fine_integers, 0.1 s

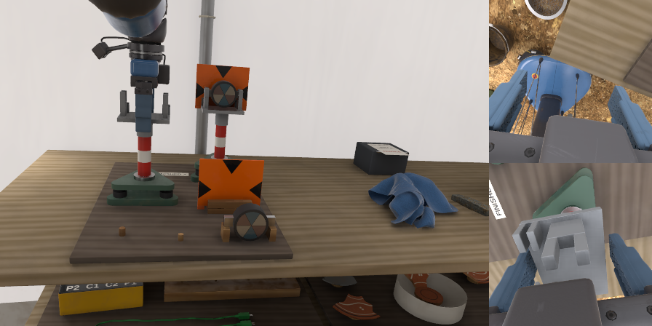R 667 -354 179, 0 1 -100, -98 22 0, 84. L 530 -46 226, 0 0 -100, 0 -100 0, 94. Base. Camera -124 -232 348, 87 -39 -30, -38 -92 8
66676,-35367,17879,-19580,24487,91,8384,53016,-4554,22561,-31413,0,8,9400,0,0,0

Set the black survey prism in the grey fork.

66481,-36099,18241,-19571,24472,117,8384,53010,-4553,22557,-31415,0,3,9400,20,-1,2
